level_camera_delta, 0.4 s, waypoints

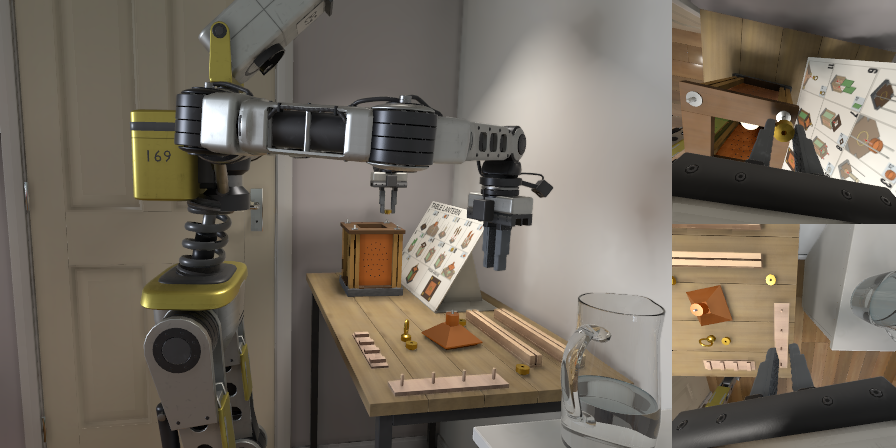R 288 184 832, 0 100 0, 42 0 -91, 16. L 171 172 1537, 0 100 0, 99 0 14, 24. Base. Camera 1199, 0 14 99, 100 -2 0

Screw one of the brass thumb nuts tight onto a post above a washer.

R500500500 L499521500500500500488 B500500500
